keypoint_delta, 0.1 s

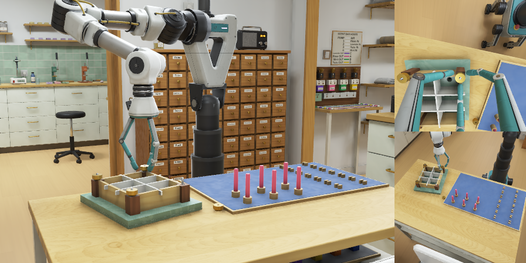R -153 303 1263, 0 100 1, 99 0 14, 38, tips 0 -25 199, 22 12 199, -22 13 199. Base. Camera 1145, 0 16 99, 100 0 0

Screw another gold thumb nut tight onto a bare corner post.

R500499501517501471482501526t500501500i499500500m500500500 B500500500
